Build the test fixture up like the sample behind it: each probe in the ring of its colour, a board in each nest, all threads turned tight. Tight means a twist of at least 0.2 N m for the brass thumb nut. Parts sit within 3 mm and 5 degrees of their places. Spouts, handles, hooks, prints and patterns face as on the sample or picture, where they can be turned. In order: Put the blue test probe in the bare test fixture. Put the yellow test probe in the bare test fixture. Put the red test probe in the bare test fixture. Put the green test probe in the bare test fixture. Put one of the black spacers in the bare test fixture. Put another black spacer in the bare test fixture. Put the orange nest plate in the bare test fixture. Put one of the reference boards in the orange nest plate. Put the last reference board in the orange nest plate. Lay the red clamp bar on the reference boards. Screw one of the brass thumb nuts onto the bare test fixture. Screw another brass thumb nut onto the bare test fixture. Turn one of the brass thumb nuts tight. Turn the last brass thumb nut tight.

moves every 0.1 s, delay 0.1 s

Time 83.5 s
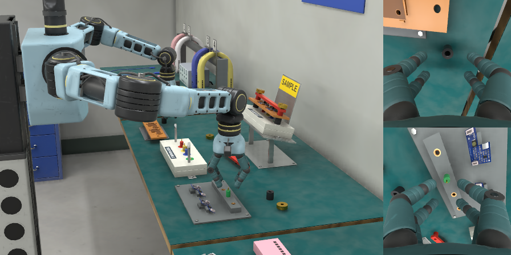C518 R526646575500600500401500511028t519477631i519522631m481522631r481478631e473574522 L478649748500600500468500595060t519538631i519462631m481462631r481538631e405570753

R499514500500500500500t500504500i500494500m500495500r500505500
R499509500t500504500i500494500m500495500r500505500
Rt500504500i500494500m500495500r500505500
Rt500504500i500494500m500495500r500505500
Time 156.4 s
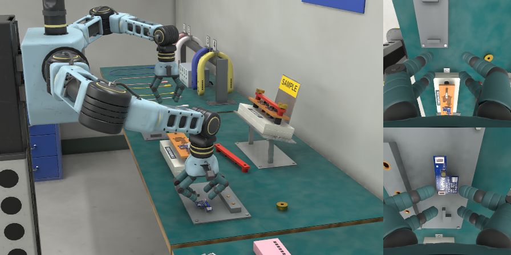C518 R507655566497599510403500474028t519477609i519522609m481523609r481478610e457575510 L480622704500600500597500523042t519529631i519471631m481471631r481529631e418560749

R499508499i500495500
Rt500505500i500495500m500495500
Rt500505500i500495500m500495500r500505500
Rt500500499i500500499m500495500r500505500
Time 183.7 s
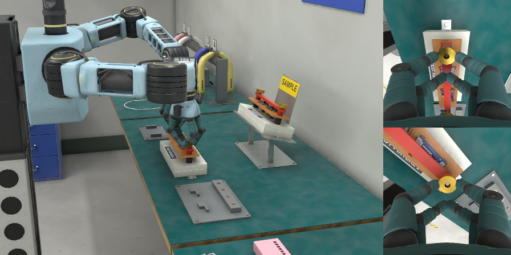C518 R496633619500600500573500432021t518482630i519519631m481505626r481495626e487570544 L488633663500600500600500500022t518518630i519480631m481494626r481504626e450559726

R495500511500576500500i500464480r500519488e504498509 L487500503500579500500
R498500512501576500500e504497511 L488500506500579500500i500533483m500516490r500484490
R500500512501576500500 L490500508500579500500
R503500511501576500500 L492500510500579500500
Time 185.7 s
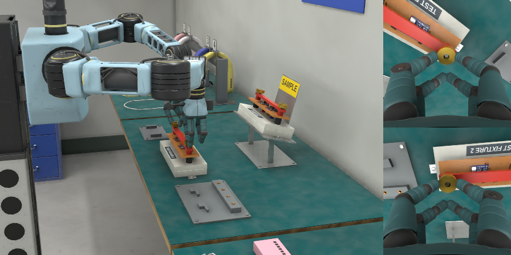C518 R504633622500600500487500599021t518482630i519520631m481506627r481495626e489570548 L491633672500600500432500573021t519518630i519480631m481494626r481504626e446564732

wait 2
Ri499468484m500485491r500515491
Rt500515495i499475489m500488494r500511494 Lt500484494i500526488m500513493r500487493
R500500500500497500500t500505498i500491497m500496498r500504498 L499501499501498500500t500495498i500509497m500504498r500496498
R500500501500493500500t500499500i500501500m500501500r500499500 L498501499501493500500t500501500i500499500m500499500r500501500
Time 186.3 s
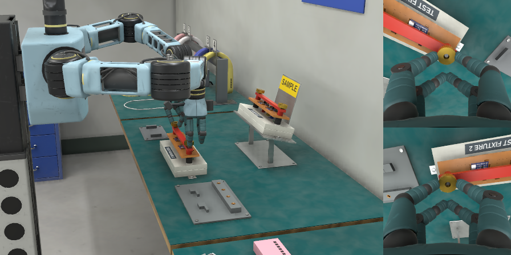C518 R504633622500600500490500599022t518482631i519520631m481506627r481495626e489570548 L492633672500600500434500575022t519518630i519480631m481494626r481505626e446564732

R499500504500479500500t500497500i500503500m500503500r500497500 L497500501500479500500t500503500i500497500m500497500r500503500
R498499506500463500500t500495500i500504500m500505500r500495500 L494499502500463500500t500504500i500495500m500496500r500505500
R496499508500447499500t500491500i500508500m500514502r500485503 L492499503500447500500t500508500i500491500m500487503r500515503
R493498509500436499500i500506500m500516503r500484503 L489498503500436499500t500509500i500495500m500485503r500517503
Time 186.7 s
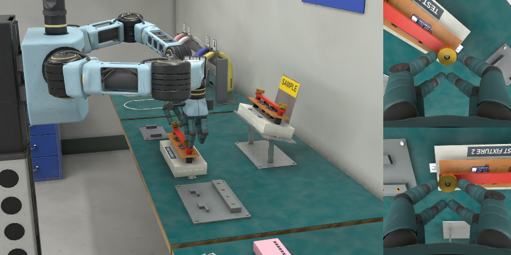C518 R504633624500600500465500594030t518478631i519524631m481510627r481491627e489570549 L491634672500600500417500555031t519523631i519476631m481490627r481509627e446564732

R491498508500430499500t500497500i500502500m500514503r500486503e502498507 L488498502500430499500t500504500i500498500m500486503r500515503e495495504
R490498507500427500500r500491502e502498506 L487498500500427500500i500501500m500491502r500509502e495494504
R489499505500426500500m500505501e501498504 L488499498500427500500t500498500r500505501e498495501
R488500503499426500500 L488500495500426500500r500503501e499498501
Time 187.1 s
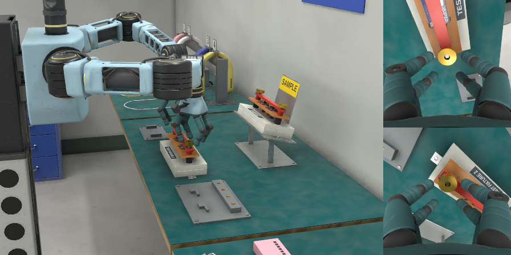C518 R502633626500600500410500543039t518473631i519528631m481525630r481475630e490570551 L487633673500600500402500483040t519528631i519472631m481475630r481525630e444562734

R488500500499426500500 L490500493500426500500e500497500
R488500498500426500500 L491499491500426500500m500499500e502497498
R488500495500426500500 L493499490500426500500e504495495
R489500494500427500500 L495499489500426500500
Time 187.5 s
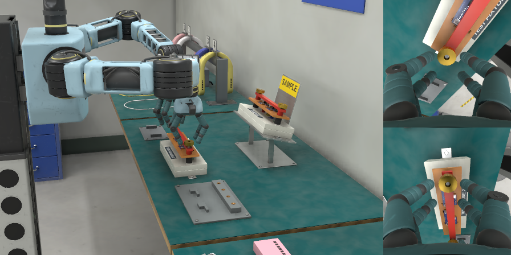C518 R498633626500600500407500464039t518473631i519528631m481527631r481474631e490569550 L484633671500600500445500416038t519527631i519473631m481474631r481527631e444561733

R491500492500427500500r500499500 L497500488500426499500
R492499491500426500500 L499500488500426499500
R495499489500426500500 L502500489500426499500
R497500488500426499500 L504500490500426500500e508496490
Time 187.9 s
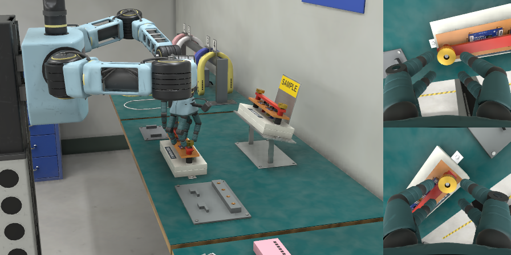C518 R496633624500600500462500407039t518473631i519528631m481527631r481473631e489570547 L484633667500600500523500403038t519527631i519473631m481473631r481527631e446560731

R499500488500426499500 L506500491499426500500e508495489
R501500489499426499500 L507500492500426500500
R503499490499426500500e497498492 L509499494500426499500
R506500491499426500500e497496492 L510499496500426499500
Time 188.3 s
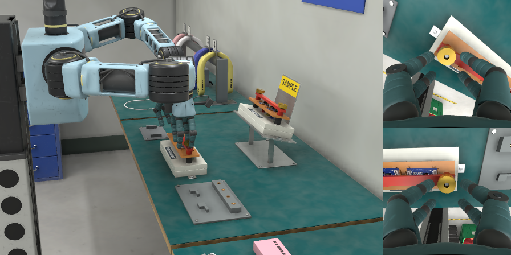C518 R495633620501600500542500409039t518473631i519528631m481527631r481473631e487570544 L486633664500600500587500451038t519527631i519473631m481473631r481527631e449559728

R508500492500426500500 L511500499500426499500
R509500494500426500500 L511500501500426500500
R510499496500426500500 L510500504499426500500
R510500498499426500500 L509500506500427500500
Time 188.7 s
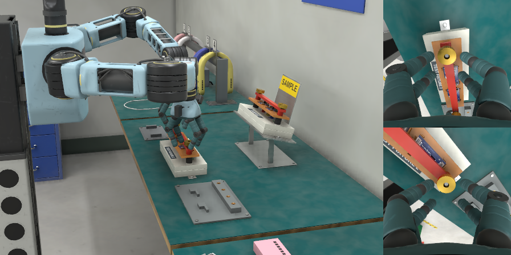C518 R498633618500600500595500468039t518473631i519528631m481527631r481473631e487570542 L490633664500600500596500530038t519527631i519473631m481473631r481527631e450558726

R510500501499426499500 L507500508500427499500e499494499
R509500503500426499500 L506500509500426499500
R509501505500426500500 L504500510500426499500
R508501506500428500500e504500510 L502501511500428500500
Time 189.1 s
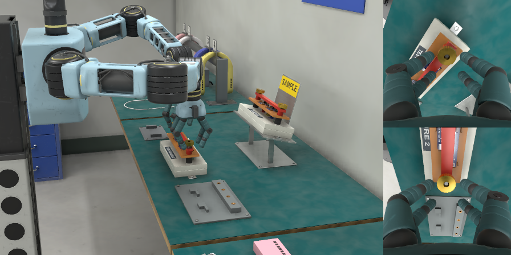C518 R502633618500600500588499547039t518473631i519528631m481527631r481473631e487570543 L492634666500600500544500590038t519527631i519473631m481473631r481527631e449557726

R506502507500435500500e504497511 L500501510500435500500
R504501507500446499500e503497508 L499502509500446500500
R502501505500464499500e502500505 L498501506500464500500
hold
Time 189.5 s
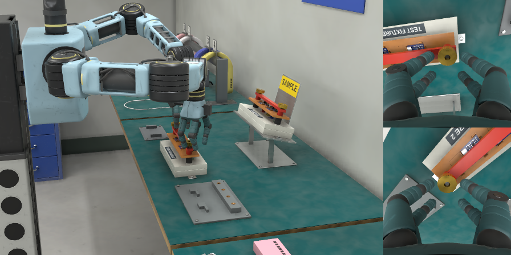C518 R504634620500600500538500593039t518473631i519528631m481527631r481473631e488570546 L493634669500600500477500597038t519527631i519473631m481473631r481527631e448555727

hold
hold
L499500500
hold
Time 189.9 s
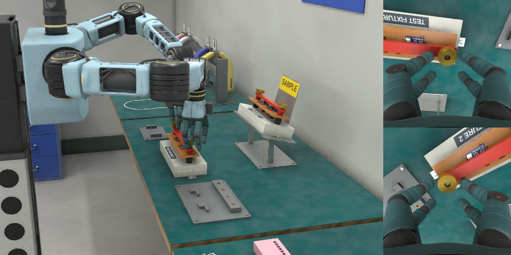C518 R504634621501600500528499596039t518473631i519528631m481527631r481473631e488570546 L493634670500600500466500594038t519527631i519473631m481473631r481527631e448555727

Rt500505500i500494500m500495500r500505500 Lt500495500i500506500m500505500r500494500
R498499501t500503500i500496500m500497500r500504500 Lt500497500i500504499m500504499r500496499
R497499501499501501500t500512496i500480494m500481494r500520494 L499500501499501499500t500488497i500520494m500520494r500480494
Rt500504500i500495500m500496500r500504500 Lt500496500i500504500m500504500r500495500
R498500500500502500500t500500501i500502501m500498501r500502501 L499500501500502500500t500500501i500497501m500502501r500498501
